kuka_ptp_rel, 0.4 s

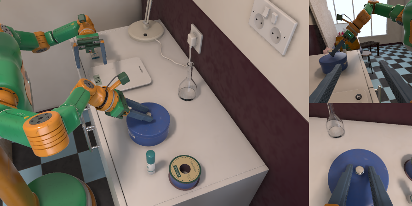R joints -49 127 46 132 -130 60 93, 454 -184 88, 74 -1 -67, -2 -100 0, 32. L joints 30 40 -14 89 -50 88 -70, 343 75 127, -12 -99 -7, -99 12 1, 80. Torso joints 671. Camera 270 -745 771, 24 64 -73, 94 -35 0

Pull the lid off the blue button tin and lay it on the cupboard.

R: PTP_REL {A1 -1.65, A2 1.16, A3 -0.05, A4 -1.42, A5 -1.25, A6 -0.70, A7 0.92}
R: GRIP(31.7)
L: PTP_REL {A1 -0.04, A2 0.03, A3 0.03, A4 0.08, A5 0.01, A6 -0.03, A7 0.02}
